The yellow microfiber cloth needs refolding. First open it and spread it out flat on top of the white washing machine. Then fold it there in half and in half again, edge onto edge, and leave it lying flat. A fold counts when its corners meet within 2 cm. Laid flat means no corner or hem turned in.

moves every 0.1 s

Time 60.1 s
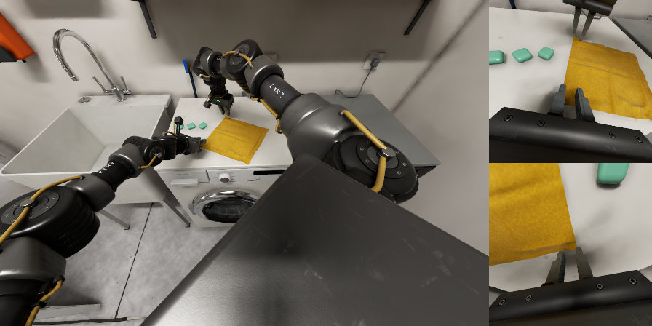C552 R477633434511597524409500542021e503549370 L453631384534558574591500458019e417572273

R500514499 L501515500
R500510499 L500511499
R500508499 L500509499
R500507499500500500497e498509499 L500507500
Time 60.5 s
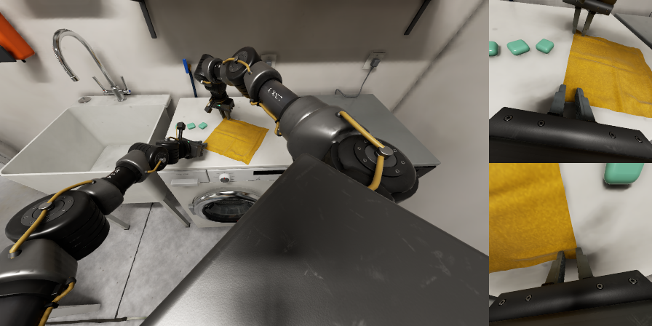C552 R477638434511597524409500542021e503553369 L454636384534558574591500458019e420576273

R500505500500500500509 L500505500
hold
hold
hold
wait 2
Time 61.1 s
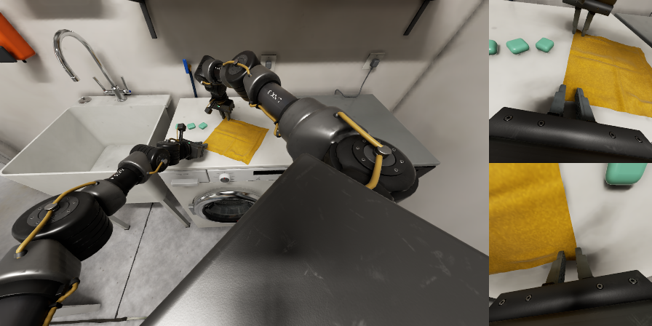C552 R476638435511597524409500543020e502554369 L454637384534557574591500458019e420577274

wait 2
R500502500500500500490 L500502500499500500491
R500502500500500500490 L500502500499500500491
R500502500499500500490 L500502500499500500491
R501502500499500500495 L500502500500500500495
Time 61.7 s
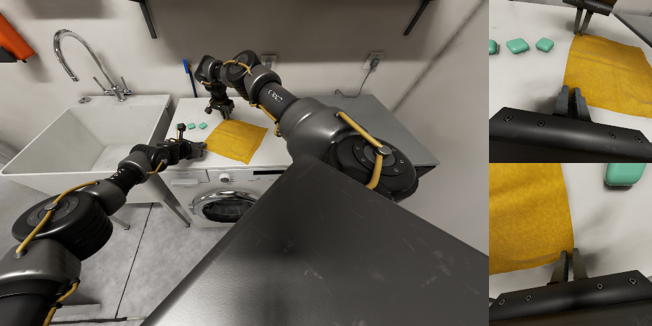C552 R476638434510597524410499543010e502554369 L454637384534557574591500458010e420577274

R500502500500500500495 L500502500500500500495
L500502500499500500495
hold
hold
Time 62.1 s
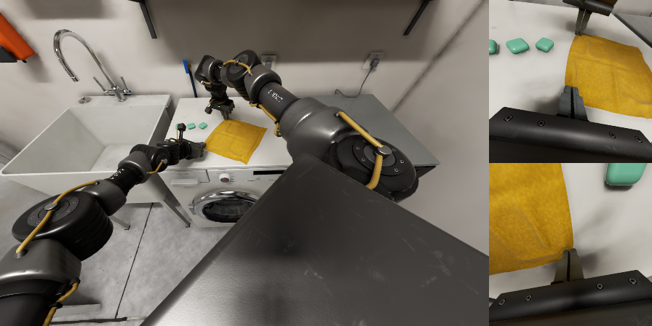C552 R476638434510597524410499543002e503554370 L454637384534557574591500458002e420577274

hold
hold
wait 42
R506491498500500501500 L505491497501501501500
R511479495500500502500 L510481495
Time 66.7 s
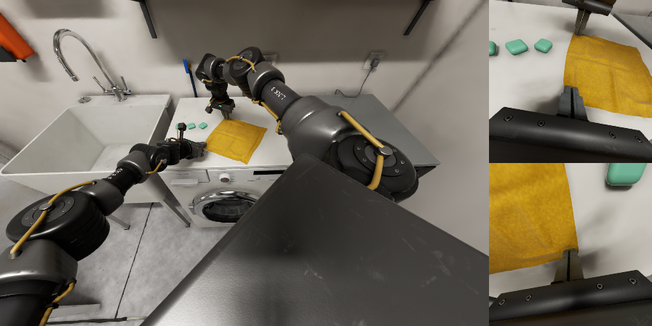C552 R478636433510597524410499543002e506552370 L455635383535557574591501457002e420576273

R517472493500500503500 L515473493502500502500
R519472490500500504500 L519473491503500502500
R520473490501500504500 L520473490503500502500
R520475490501499504500 L519475490503500502500
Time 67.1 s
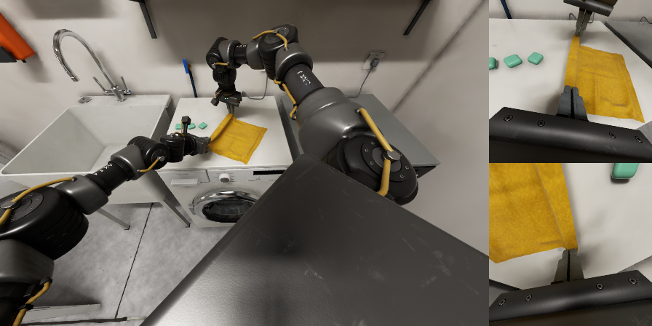C552 R485625430505597525410493542002e524542375 L462624380533555577591505458002e413570272

R520480490500499504500 L520479491503501502500
R522483490500500504500 L521483490503501503500
R522485490500500505500 L522485490503500503500
R522487490500500505500 L522487490503500502500
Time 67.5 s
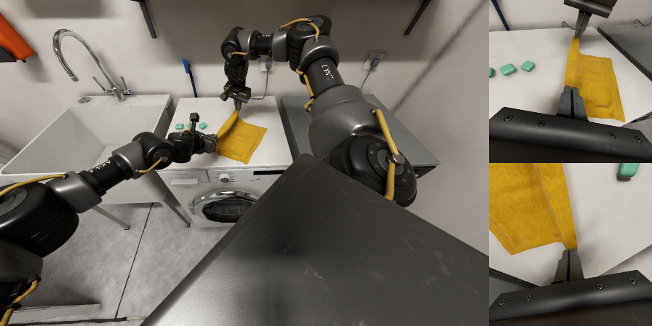C552 R494618426498597526410487542002e542537376 L471617376531553579590510458002e411566272

R522496490500500504500 L521496490503501502500
R520505490501500504500 L519505491503501502500
R519511490501500504500 L519511491503500502500
R519512491500500504500 L520512491503500502500
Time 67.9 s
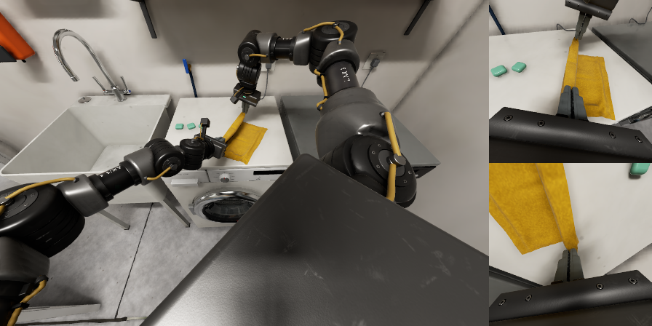C552 R502620422493596527411481542002e557539374 L479619372530551581590515458002e413568272

R520514491500500504500 L520514491503500502500
R520516491501500504500 L519517491503500502500
R520518490501500504500 L519518490503500503500
R518517491500499504500 L518517491503501502500
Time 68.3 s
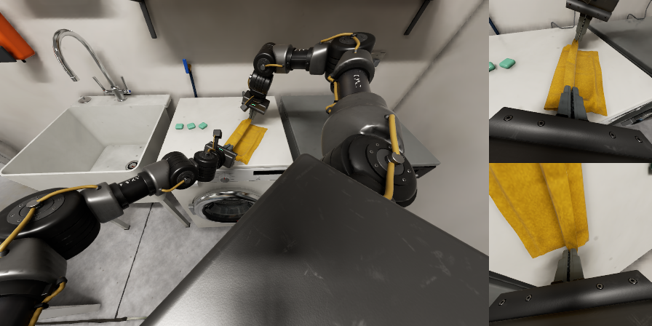C552 R510626418487595528412476541002e570544372 L487625368528548583589519458002e417573273

R512510494 L512510494502501501500
R505504497500500501500
L500500499
hold
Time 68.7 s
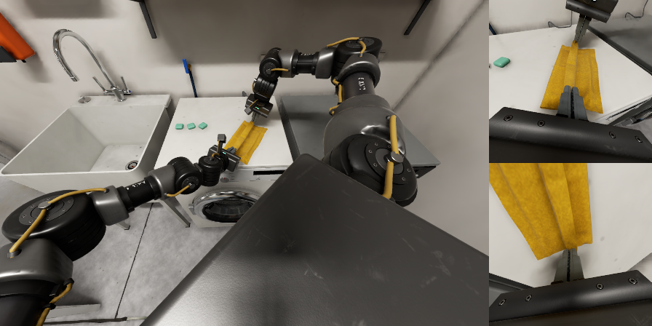C552 R513628417486595528412475541002e574546370 L489627367529547583588520458002e419575273

hold
hold
R506505498500500501500 L506505498501500501500e504509499
R511510495501500502500 L511510495502500502500e507519497
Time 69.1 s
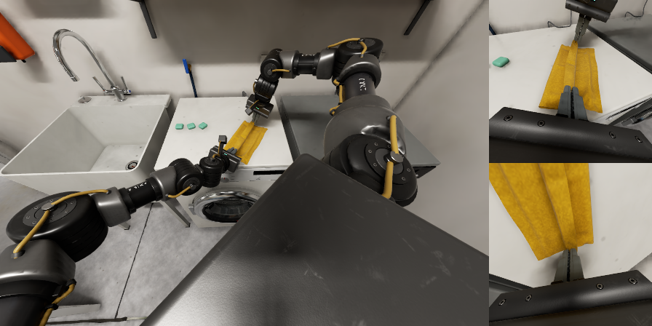C552 R514630416485595528413474541002e575546370 L491629367528547584588521458002e419576273

R516513493501500503500 L515513493502500502500e509520497
R515513492500500504500 L515512493503500502500e509519496
R516513492500500503500 L515513493e510522495
R513512493501500503516 L513512493502500501516e509523494
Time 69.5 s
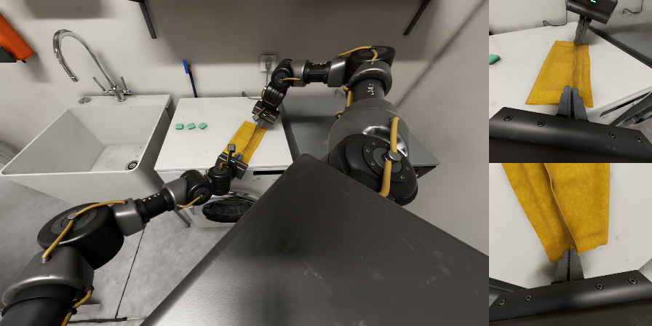C552 R520635413481594529414470541002e583549366 L496634364527545585588525459002e423585271

L507507496e505515496
R501502499500500501536 L500502499501500501533
R497499501 L496499501
R496499501 L496499502500500500500
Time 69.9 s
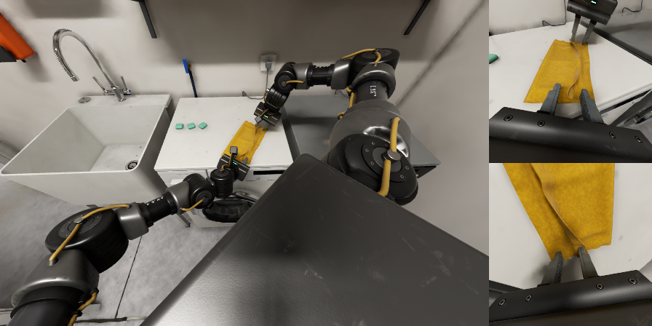C552 R521636413479593529414468541037e586550365 L497635364527544586588526459038e424588270

R497499501 L498500501
hold
hold
hold
hold
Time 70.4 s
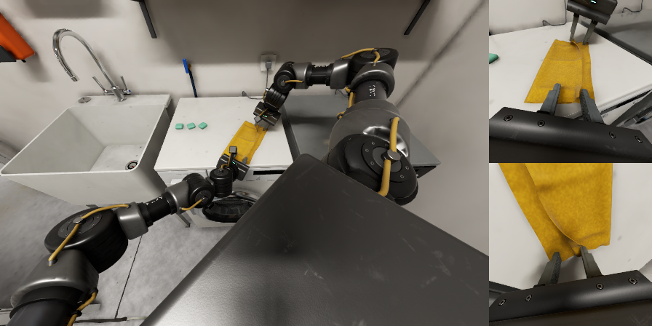C552 R520636413479593529414468541038e585550365 L497635364527544586588526459038e424588270

R497498501500500500512
R495498502500500500524
R493497503
R494498502e493496503
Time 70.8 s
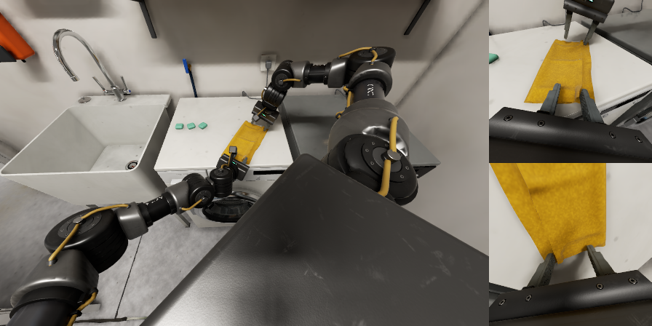C552 R518635414479594529414469541062e584550366 L497635364527544586588526459038e424588270

R497499502e495495502
hold
hold
hold
R502502498500500500483 L501500499500500500491
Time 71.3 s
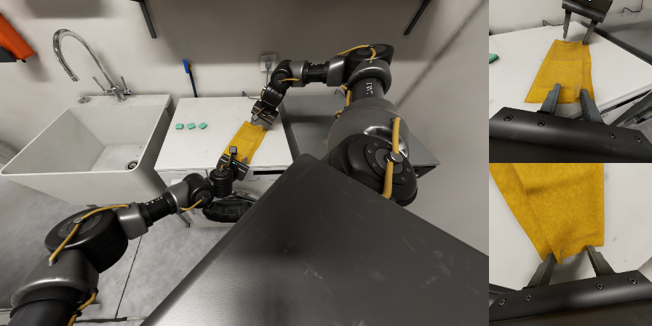C552 R518635415479594529414469541062e582549367 L497635364527544586588526459038e424588270

R505504497500500500466 L503501499500500500482
R506505497 L504501498
R507505498500500500460 L504501499500500500488
R505504498500500500474 L502501499
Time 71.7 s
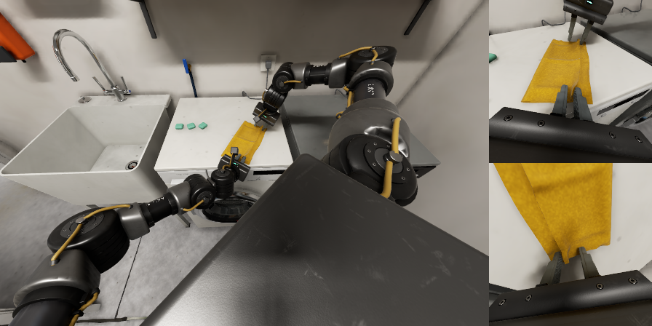C552 R520637414479594529414469541026e584549366 L498635363527544586588526459010e424588270

R503502498500500500474 L501501499500500500490
R502501498
R502500499 L501500499
hold
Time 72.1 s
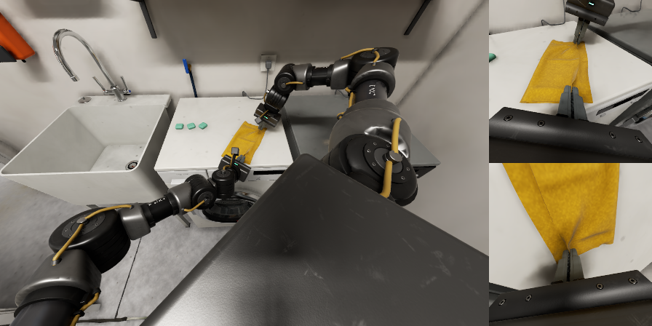C552 R521637413479594529414469541002e585550365 L498636363527544586588526459002e425589270

hold
hold
hold
R494490502499500498500 L494491502499500499500
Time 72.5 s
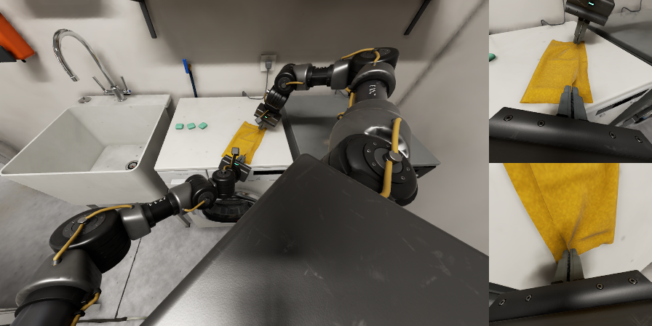C552 R521637413480594529414469541002e586550365 L498635363527544585588526459002e425589270

R489482505499500497500 L488482505498500498500
R485477506499500497500 L484477507497500497500
R484476507499500496500 L484477507497500497500
R482473507498500496500 L483474508497499496500
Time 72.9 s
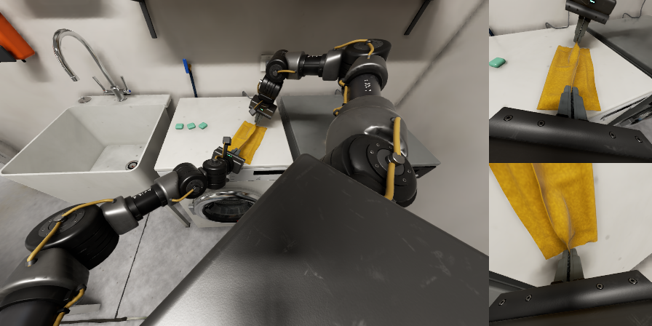C552 R515628416484595527413474541002e579546368 L492626366529547584588521458002e420584271

R480471509498500496500 L480471509497499496500
R478470510498500495500 L478469509497500496500
R477470510498500495500 L477470510497500496500
R474471511498500495500 L475471511496500496500
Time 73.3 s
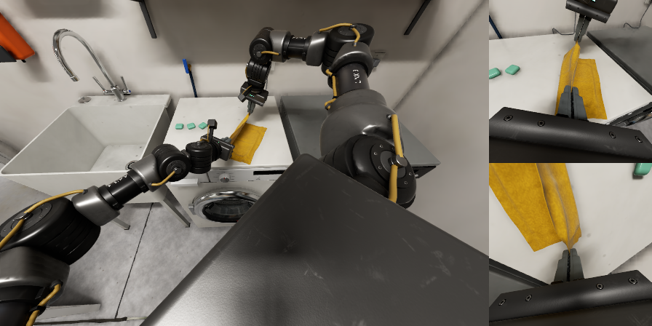C552 R506616420490597524411480542002e566540372 L483614370531548582590513458002e414577271

R473473511497500494500e452474506 L474472512496500495500
R472474512497500494500e448471503 L472473512495500495500
R474474512498500495500e452475500 L474475511496500496500
R484484508499500496500 L483484507497500498500
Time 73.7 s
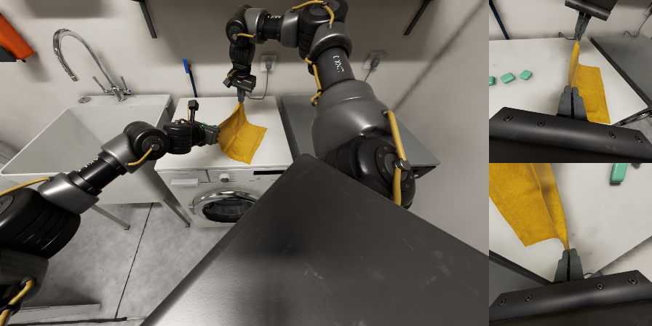C552 R496605425497598520410488542002e547530374 L473604375534551579590506458002e410569271

R494494503500500498500
R501500500
hold
hold
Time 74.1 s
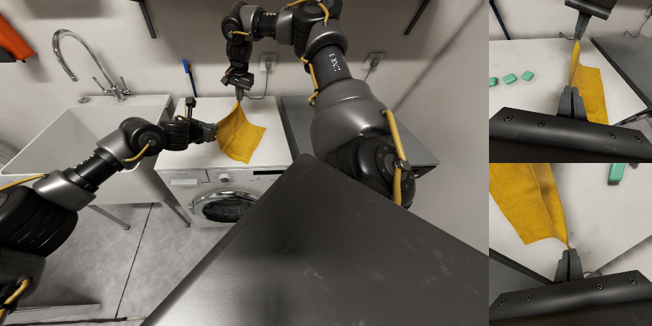C552 R495605425498598520410489542002e543528374 L472603375534552578590505457002e409567271

hold
hold
L499500499
R500500500
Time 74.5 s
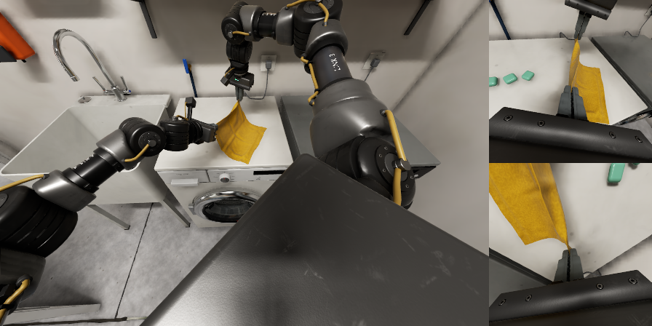C552 R495605425498598520410489542002e543528374 L472603375534552578590505458002e410567271

L499500500
L499500500
R499499499
hold
R501500499 L501501499
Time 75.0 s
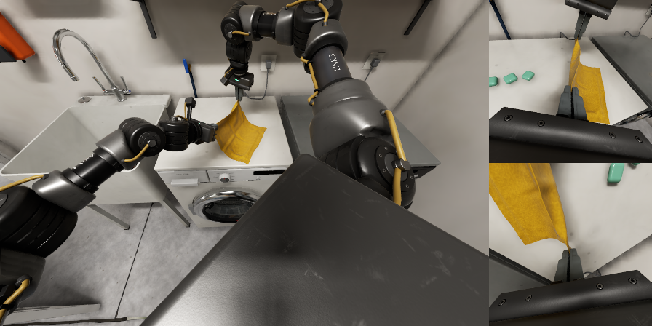C552 R495605425498598520410489542002e543528374 L472603375534552578590505457002e410567271

R507506497501500502500 L508506495502500501500
R514512493502500504500 L515511491503500503500
R519515491502500506500 L521514489504500505500
R519515491502500506500 L522515490504500505500
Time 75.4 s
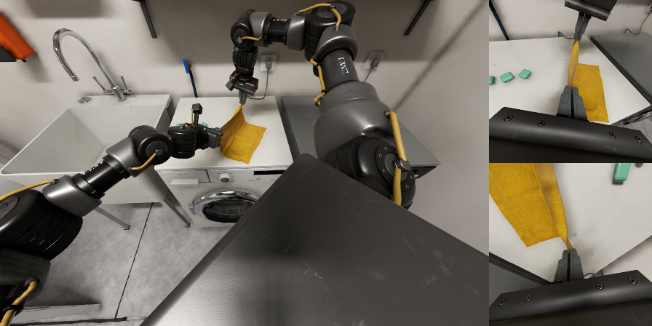C552 R499609423493597522411484542002e553532374 L477607373532550580590510458002e411570271

R518516491502500505500 L520517490504500504500
R516517491502500505500 L517518491504500504500
R515517492502500505500 L515518492504501503500
R516518492502500505500 L515517492504501503500
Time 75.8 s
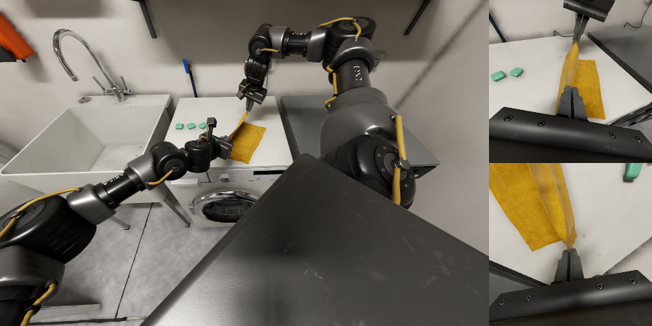C552 R506616420486596525412476541002e567538372 L484614369529547583589518458002e414576271

R515516493502500504500 L514516493503500503500
R513513494502500504500 L513513494503500503500
R511512495502500503500 L511512495503500503500
R510511495501500503500 L510511495503500503500
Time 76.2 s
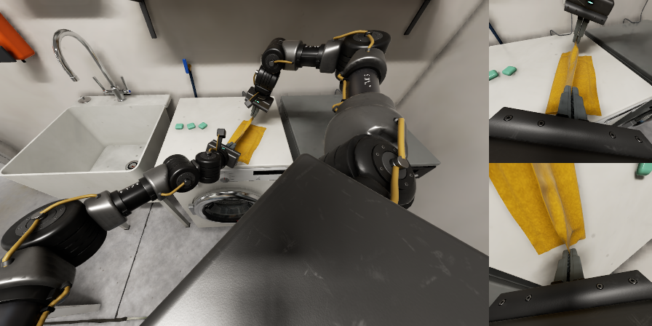C552 R512622417481594528414470541002e577543369 L490620366527545585588524459002e416580271

R506506497 L506507496
hold
R499500499
hold
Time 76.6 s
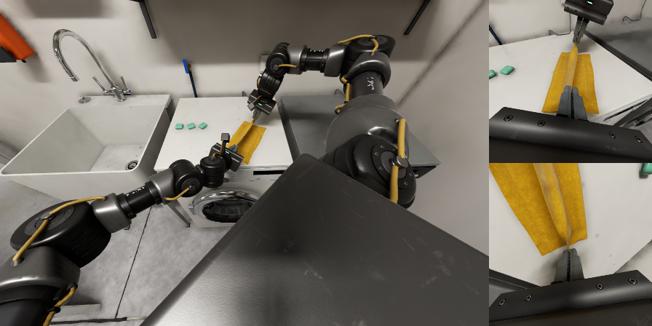C552 R513624416479594528414469541002e579544368 L491622365527544586588526459002e417581271

hold
hold
R501500500
R502500500 L501499501
